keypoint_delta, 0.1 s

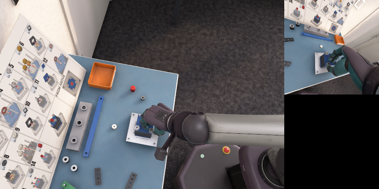R 77 804 253, 1 100 -2, -73 2 68, 16, tips 15 31 124, 24 62 125, 6 62 125, -10 40 66, -21 39 59. Base. Camera 925, 5 91 42, 100 -6 0

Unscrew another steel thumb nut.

R500499501484500487511499515t500501500i500500500m500499500r500500500l500500500 B500500500
